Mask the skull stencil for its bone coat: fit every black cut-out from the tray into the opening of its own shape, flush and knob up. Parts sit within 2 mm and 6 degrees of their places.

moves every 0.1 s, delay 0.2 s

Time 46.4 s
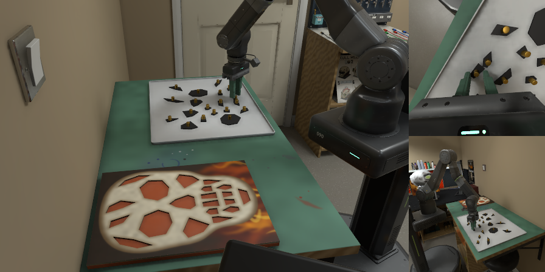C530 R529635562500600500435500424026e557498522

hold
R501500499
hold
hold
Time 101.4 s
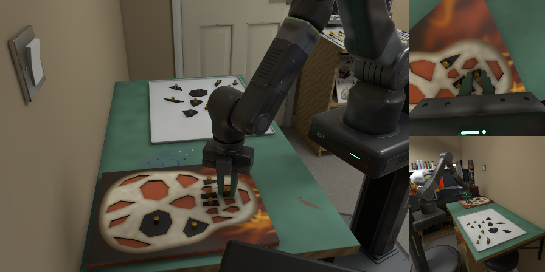C530 R513635417500600500595499468018e559496431

hold
R501495500
R500490501
R499486506500502500500
R498485512500505500509
R496486523500510500500
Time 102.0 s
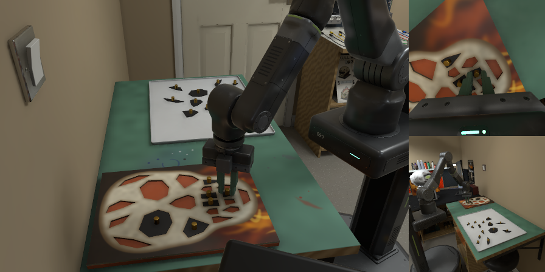C530 R513632418500600500595499468018e560494433

R493487534500514500500
R490490547500519500500
R489493556500522500500
R487496560501524500500
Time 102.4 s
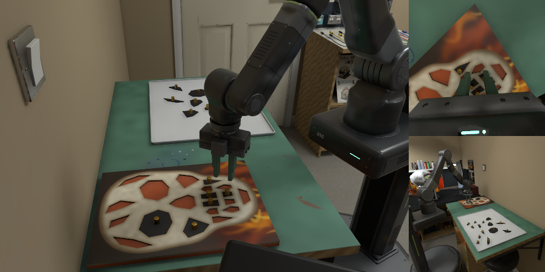C530 R510626429500600499588499452027e560490442

R487499561501525500500
R487500562501525500500
R487499562500526500500
R487499562500526501500
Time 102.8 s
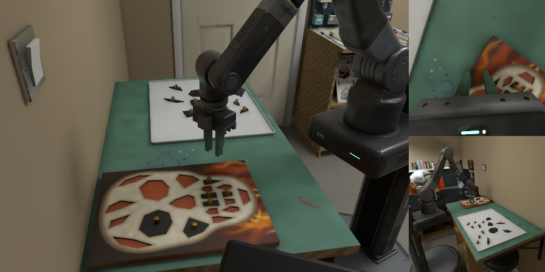C530 R504625455501600499565499424027e554489457

R487500562501525501500
R487500562501525500500
R487500562501525500500
R487502562501525500500
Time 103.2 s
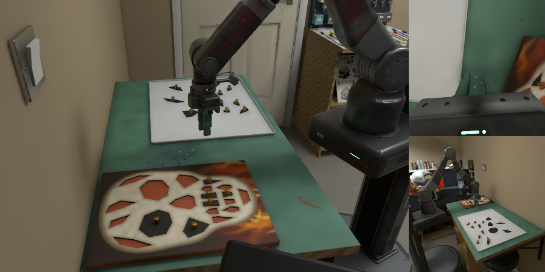C530 R498625483500600499531499405027e549491473

R488504561501525500500
R487507560501525500500
R488508557500524500500
R490508549500520500500
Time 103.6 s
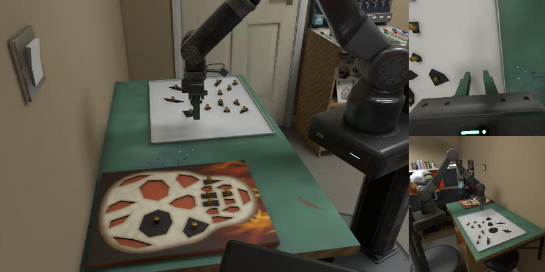C530 R492626510500600500493500400027e544497488

R493507539501516501500
R496505526501511501500
R497503515501506500500
R499500507501503500500
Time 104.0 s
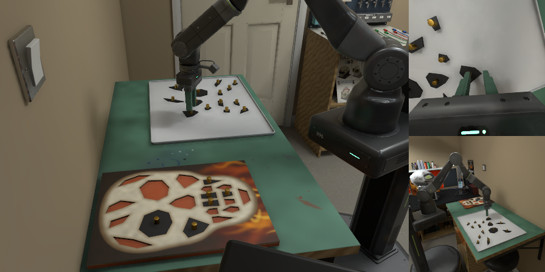C530 R487630530500600499465499406027e540503499

hold
R501499499
hold
hold
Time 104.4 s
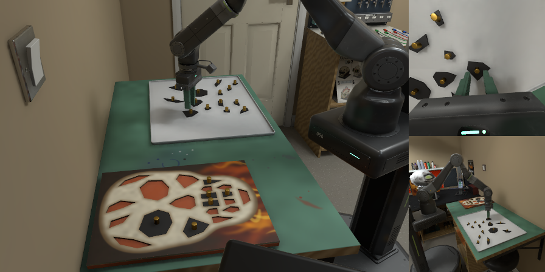C530 R486631533500600500461500408027e540504500

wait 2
R501498499
hold
R501499499
hold
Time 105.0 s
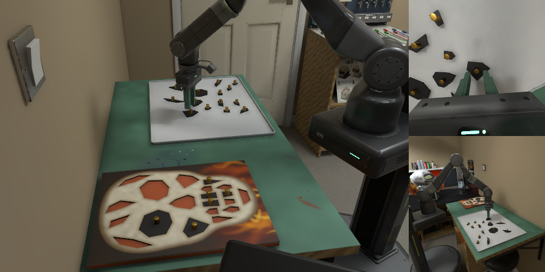C530 R486631532500600500461500408027e540504500

hold
R502505500
R502510500
R501511500
R501509500500500500473
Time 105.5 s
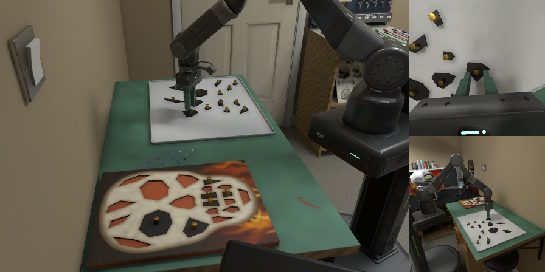C530 R486633532500600500461500408027e539505500

R501506500
R501503500
hold
hold
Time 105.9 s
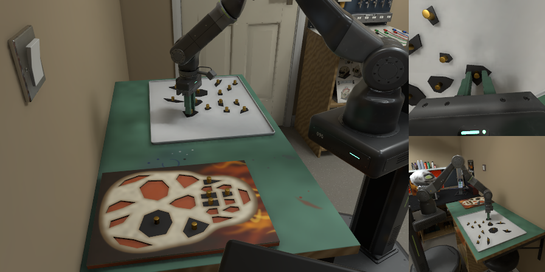C530 R486636532500600500461500408011e537507500

hold
R501493499
R501487499
R501481494500497501500
R502480487500493500500
